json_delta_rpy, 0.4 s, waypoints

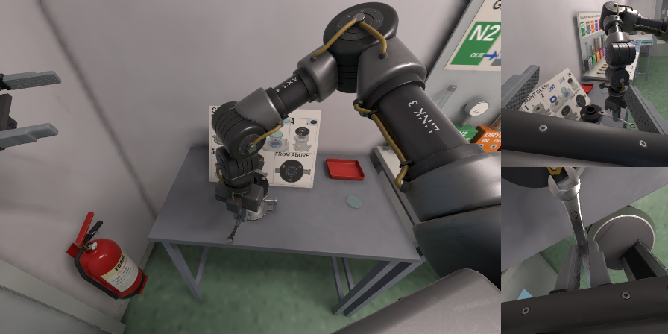R 450 -114 141, 0 0 -100, -65 -76 0, 12. L 554 181 476, 0 -100 4, -94 -1 -34, 110. Base. Camera 128 -28 636, 69 -25 -68, -34 -94 0

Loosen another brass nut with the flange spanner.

{"right": {"position": {"x": 8.4, "y": -4.4, "z": 0.2}, "rotation": {"roll": -0.1, "pitch": -0.1, "yaw": -0.1}, "grip": 0.00}, "left": {"position": {"x": -0.1, "y": 0.2, "z": 0.0}}, "base": {"forward": 0.1, "left": 0.0, "turn_left": 0.0}}
